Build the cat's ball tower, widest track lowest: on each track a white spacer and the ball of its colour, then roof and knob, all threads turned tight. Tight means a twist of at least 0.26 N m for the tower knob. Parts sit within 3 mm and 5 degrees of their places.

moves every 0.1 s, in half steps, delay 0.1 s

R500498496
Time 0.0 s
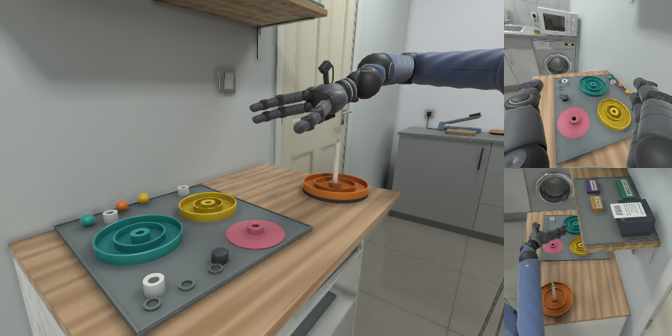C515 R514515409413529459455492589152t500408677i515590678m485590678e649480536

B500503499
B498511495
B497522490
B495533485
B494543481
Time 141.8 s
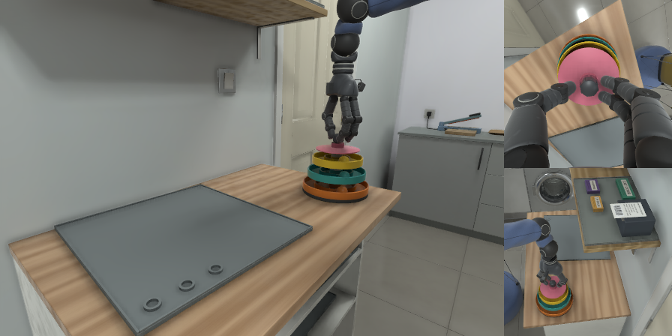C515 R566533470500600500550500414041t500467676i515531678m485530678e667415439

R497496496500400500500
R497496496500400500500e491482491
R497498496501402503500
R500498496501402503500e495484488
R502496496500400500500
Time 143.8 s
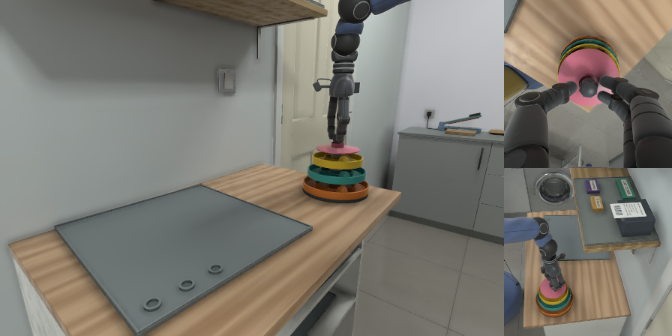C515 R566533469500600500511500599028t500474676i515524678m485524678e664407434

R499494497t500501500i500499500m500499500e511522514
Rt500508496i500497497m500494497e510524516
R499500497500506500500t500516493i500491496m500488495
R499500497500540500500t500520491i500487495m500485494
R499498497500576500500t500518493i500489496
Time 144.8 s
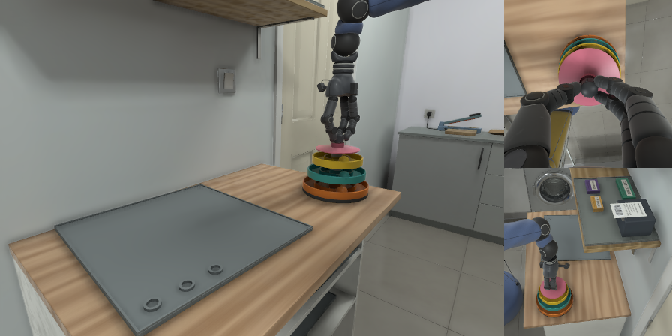C515 R566533469500600500589500545021t500477676i515519677m485522677e668417440

R499498497500600500500e505524512
R499498497500600500500
R499498497500600500500
R499498497498600499500e503520513
R499498497498600499500
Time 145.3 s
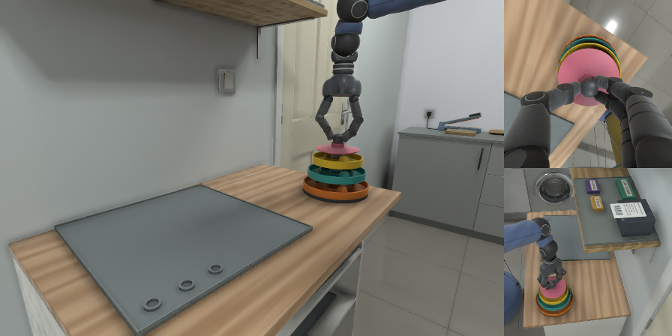C515 R566533470500600500586500449021t500478676i515519677m485523678e669422443

R499498497501600498500
R500498496501600498500e504520509
R500498496500600500500
R499498497500600500500e507518508
R497498496500600500500
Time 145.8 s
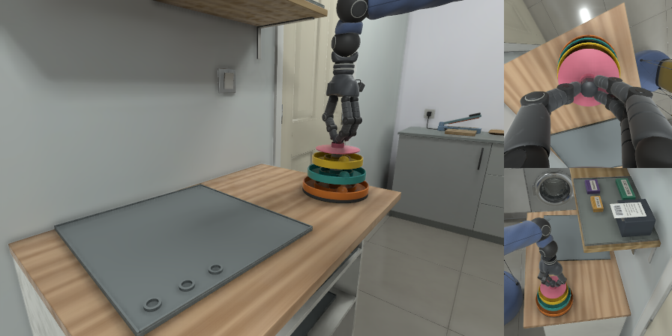C515 R567533470500600500522500403021t500478676i515519677m485522678e670426445

R498498495498600499500e503516508
R497498496498600499500
R497498496500600500500e503516508
R497498496500600500500
R497498496500600500500e501516507
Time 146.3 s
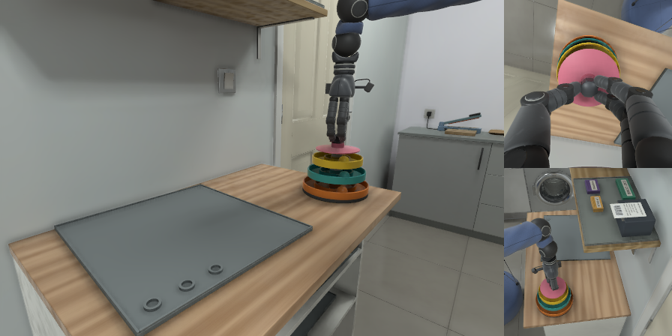C515 R567533470500600500437500422021t500477676i515519677m485522678e671429446

R497498496500600500500
R497498496500600500500
R497498496498600499500e501516507
R497498496498600499500
R497498496501600498500e502512505
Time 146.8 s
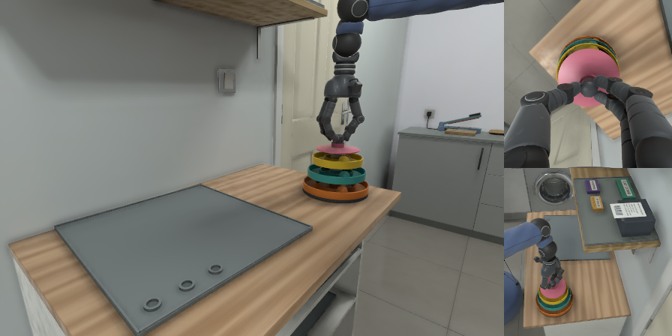C515 R567533469500600500400500501021t500477676i515519677m485522678e672433448

R497498496500598500500
R497498496500598500500e503510504
R496498498500596500500i500489497m500484494e498486495
R496498498501598498500e495482493
R497498496500598500500
